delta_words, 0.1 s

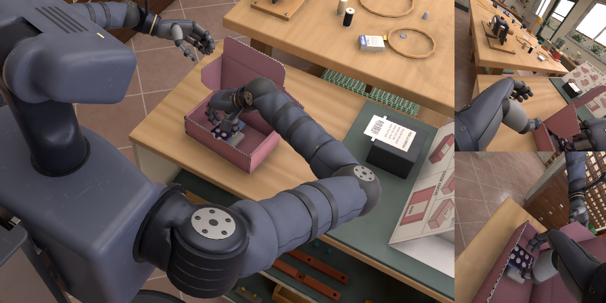R 16 932 826, 7 99 12, -78 -2 63, 41, tips 16 18 125, 24 73 125, 6 73 125, -10 41 61, -22 40 55. L -48 858 1027, 63 40 -67, -70 -8 -71, 52, tips 15 -14 124, 21 -80 126, 4 -81 126, -12 -81 122, -27 -83 109. Base. Camera 1800, 2 78 62, 100 -3 0

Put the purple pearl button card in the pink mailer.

R right 1 down 16 away 2 tipaway 0 close 7t499503499i500497500m500498500r500500501l500499500 L right 0t500500500i499501500m500500500r500500500l500500500 B500500500
